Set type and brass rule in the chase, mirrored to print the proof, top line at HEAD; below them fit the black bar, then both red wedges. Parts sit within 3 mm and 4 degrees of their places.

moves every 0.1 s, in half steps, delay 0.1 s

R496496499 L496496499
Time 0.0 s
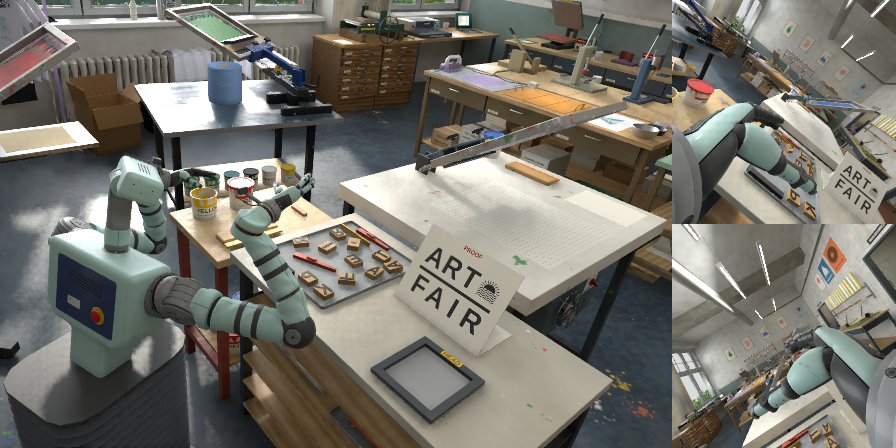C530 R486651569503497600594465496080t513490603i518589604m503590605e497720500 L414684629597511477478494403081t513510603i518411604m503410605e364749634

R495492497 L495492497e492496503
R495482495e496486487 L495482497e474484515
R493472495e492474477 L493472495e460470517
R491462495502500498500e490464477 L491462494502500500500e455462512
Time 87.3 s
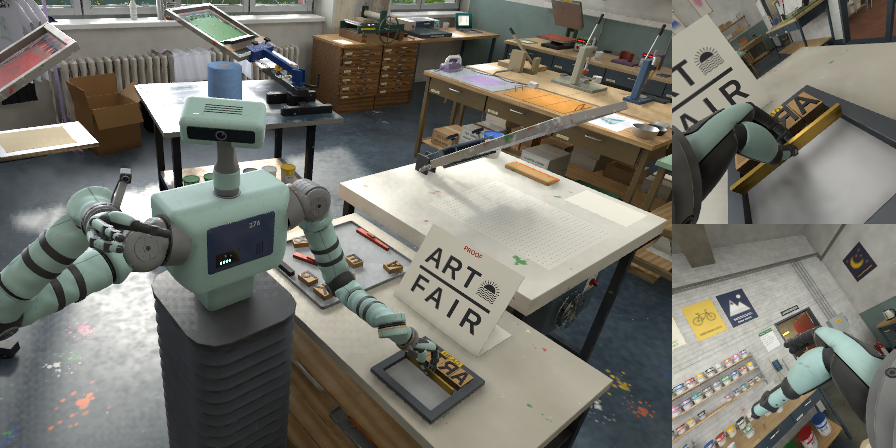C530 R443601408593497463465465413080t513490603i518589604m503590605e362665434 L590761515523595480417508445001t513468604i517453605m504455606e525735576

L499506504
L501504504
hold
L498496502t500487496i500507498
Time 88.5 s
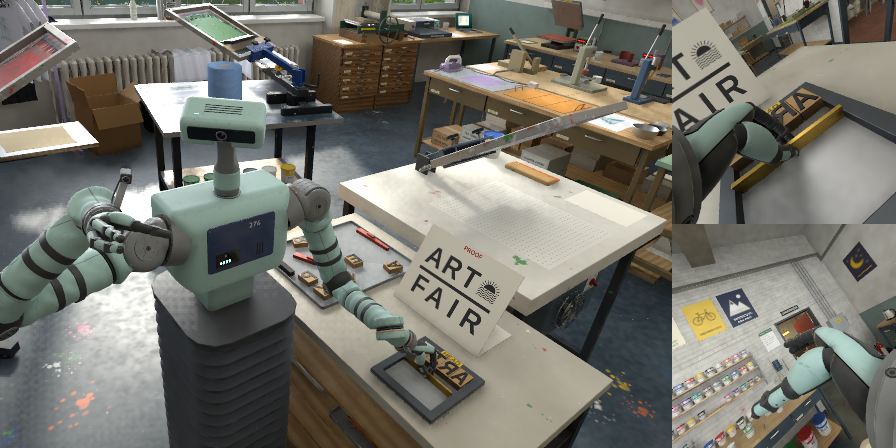C530 R443601407593497463465465413080t513490603i518589604m503590605e362665434 L590763515524595478417508445005t513470605i518452605m504453606e524736577

Lt500505500i500495500m500493500
hold
Lt500504499m500495499
Li500499500
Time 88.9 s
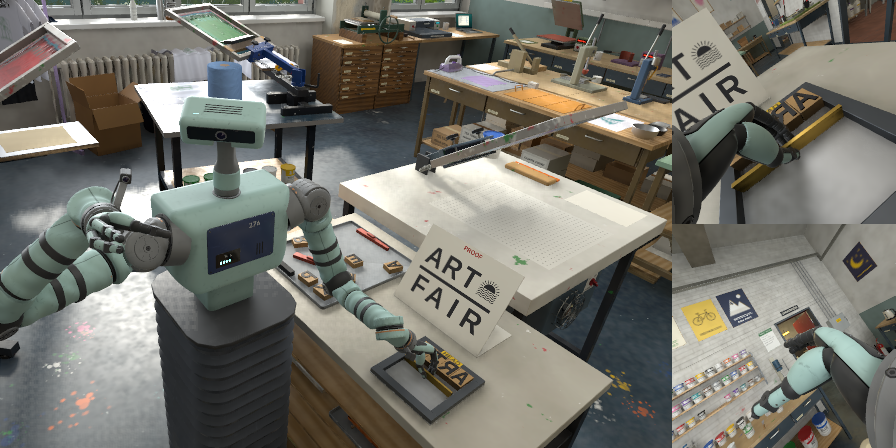C530 R443601407593497463465465413080t513490603i518589604m503590605e362665434 L590763515524595478417508445013t513473605i518447605m504448606e524736577

hold
hold
hold
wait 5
L500490502
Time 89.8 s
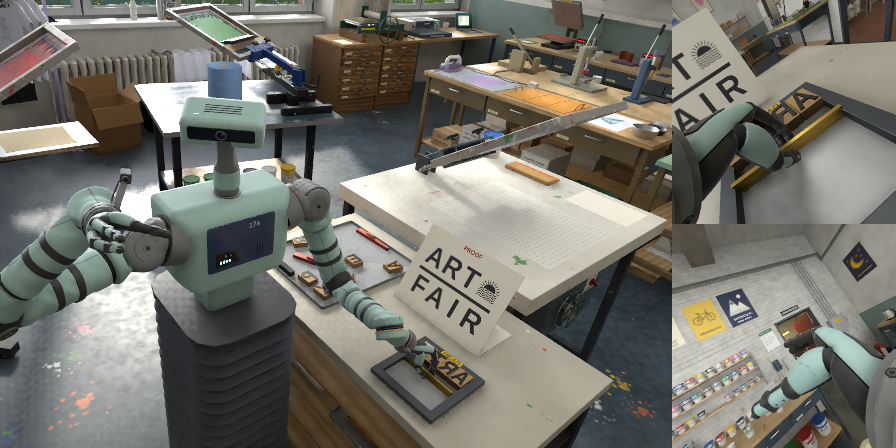C530 R443601407593497463465465413080t513490603i518589604m503590605e362665434 L590763515524595478417508445017t513475604i518446605m504446605e524736577

L500480502
L500472502
L499466504t500503500i500496500m500497500
L496470511500504498500t500509500i500491500m500491500
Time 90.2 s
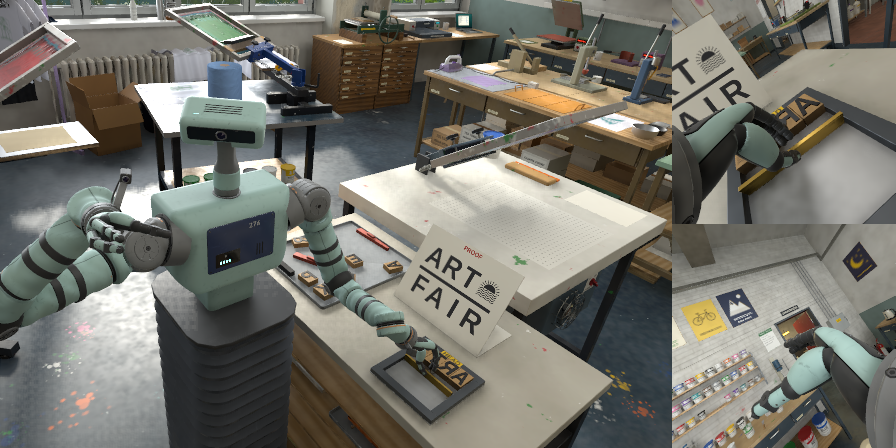C530 R443601407593497463465465413080t513490603i518589604m503590605e362665434 L590759515524595478417508445017t513476604i518446605m504446605e525735576

L491478518503510495500t500514500i500486500m500486500
L484482533505518491500t500516500i500484500m500484500
L478484547506524489500
L475486551508528486500
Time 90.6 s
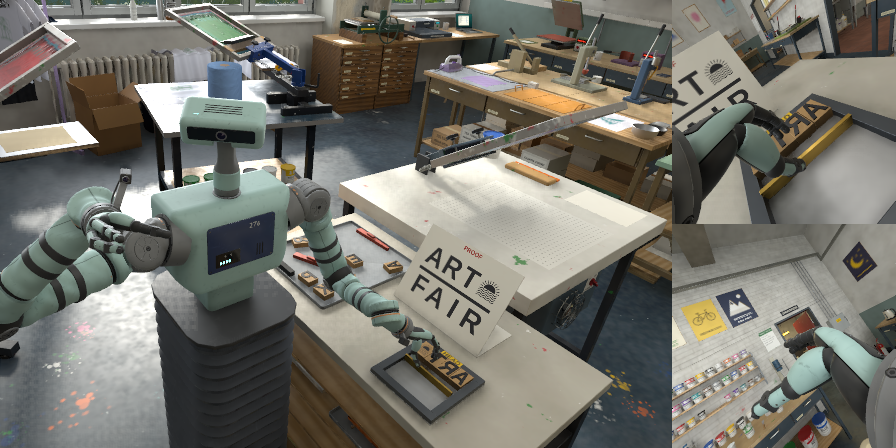C530 R443601407593497463465465413080t513490603i518589604m503590605e362665434 L587754520527594478412514454047t512490604i518431606m504431605e524735583

L473488554505530485500
L473488556505530485500
L473488556505530485500
L473490556503530485500
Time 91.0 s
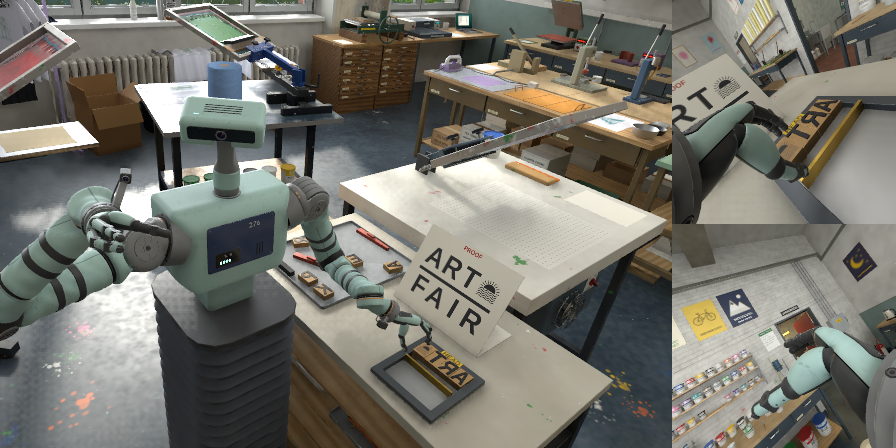C530 R443601408593497463465465413080t513490603i518589604m503590605e362665434 L581752532532592476407527476055t512494604i518427605m504427605e518732603

L473490556502530487500
L473492556500530488500
L476492557500530488500
L475492555500530490500
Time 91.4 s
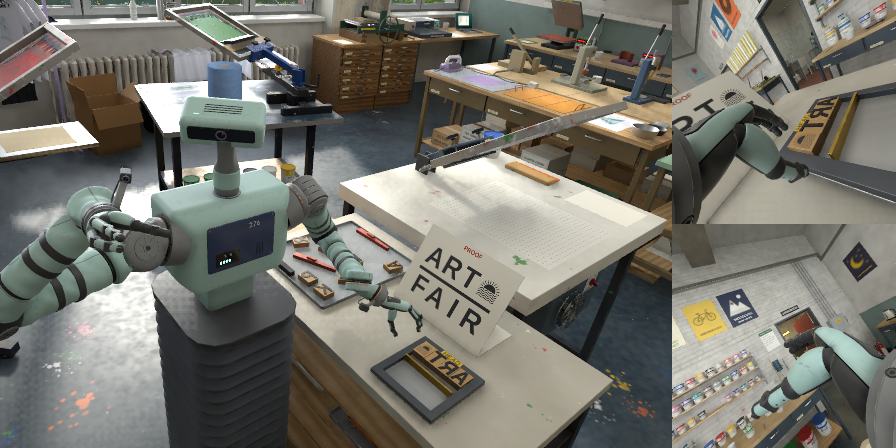C530 R443601408593497463465465413080t513490603i518589604m503590605e362665434 L575750544535589469407536499055t512494604i518427605m504427605e511720624

L475494555498530490500e459426568
L475494555499530492500e454428559
L475496555499530494500e453432547
L475496553497532494500
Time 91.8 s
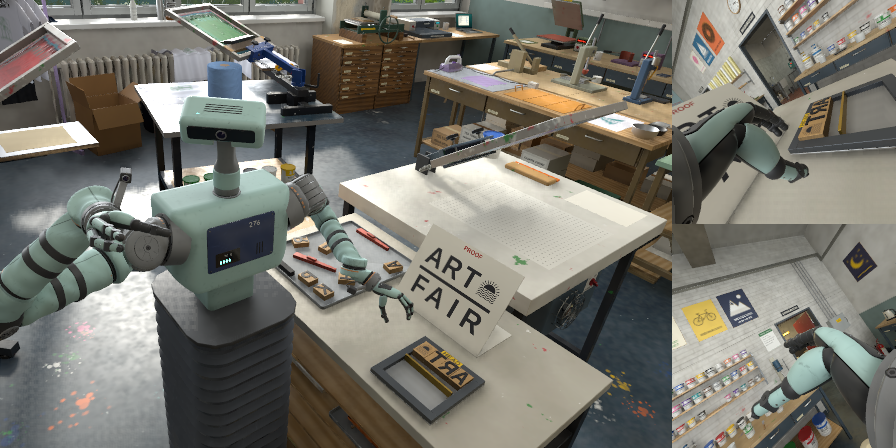C530 R443601408593497463465465413080t513490603i518589604m503590605e362665434 L569749556532586461412542520055t512494604i518427605m504427605e502703640

L475496553497532496500
L475498553500530498500
L477498553500530498500
L477496553500530500500
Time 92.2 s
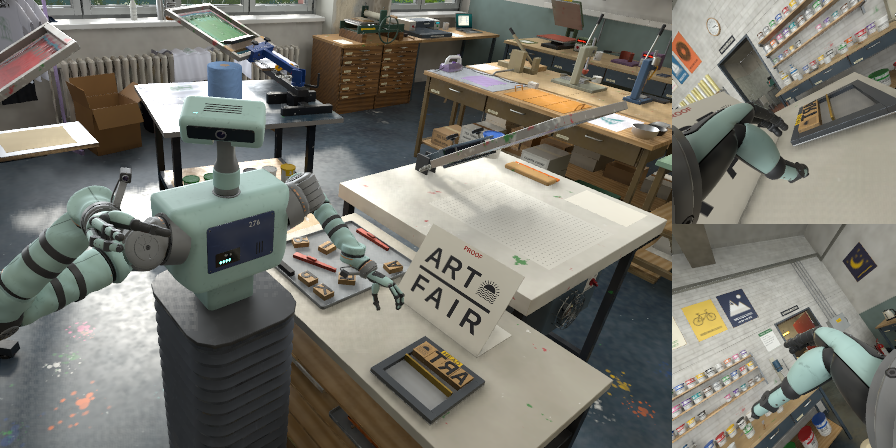C530 R443601408593497463465465413080t513490603i518589604m503590605e362665434 L563748568524585454420545540055t512494604i518427605m504427605e492690647

L477498553502530502500e455490500
L477498553503532504500e454506492
L477498553503532506500e464508492
L477498553505530505500e474508492
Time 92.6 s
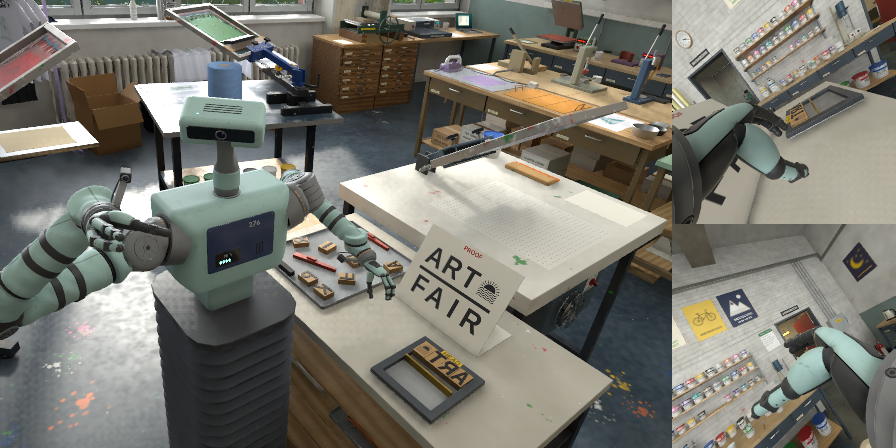C530 R443601408593497463465465413080t513490603i518589604m503590605e362665434 L556748582510587451433542561055t512494604i518427605m504427605e480688646

L478500551507530507500e489510494
L478500549507532507500e500506498
L478502551509532506500e506506499
L478502551512532508500e510504500
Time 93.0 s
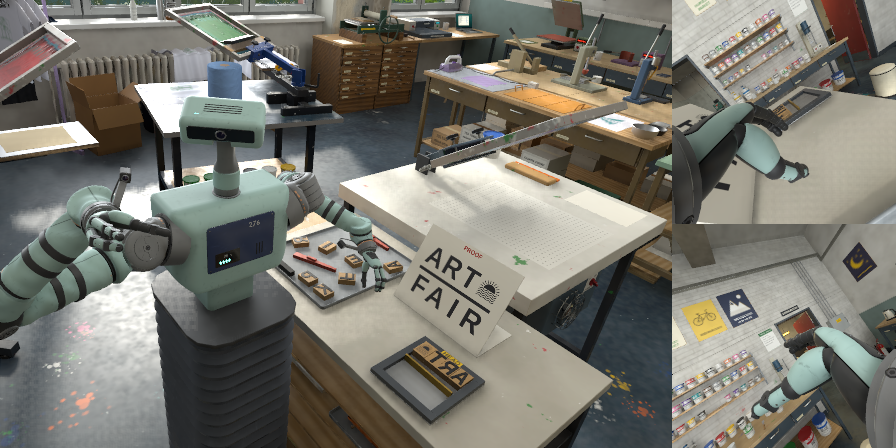C530 R443601408593497463465465413080t513490603i518589604m503590605e362665434 L551748592496589455445536576055t512494604i518427605m504427605e478689646

L478502549512532508500e514502501
L480502546514532508500e514504501
L480504546515532505500e514504501
L478504547517532505500e514508500
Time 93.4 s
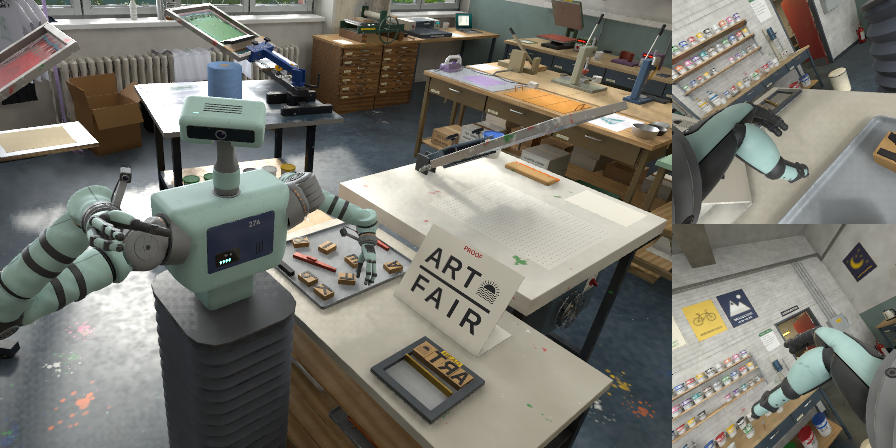C530 R443601408593497463465465413080t513490603i518589604m503590605e362665434 L545750604482592467463525590055t512494604i518427605m504427605e480690646

L478506547517532505500e512506500
L478508547517532505500e512510498
L477508545519532503500e509512496
L479508540518530501500e506510497
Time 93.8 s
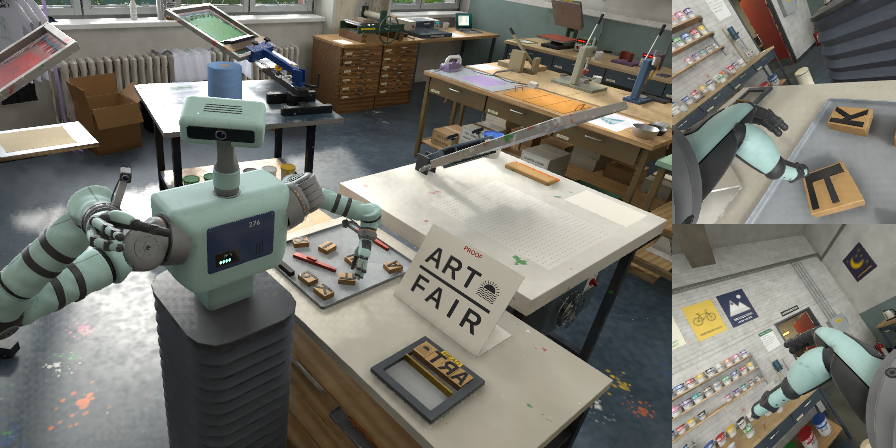C530 R443601408593497463465465413080t513490603i518589604m503590605e362665434 L538752618472595487488510599055t512494604i518427605m504427605e482693645

L482510536516526501500e506510497
L488512524512520500500e505514495
L494512513508512501500e503514493
L499508504504506501500e503510495
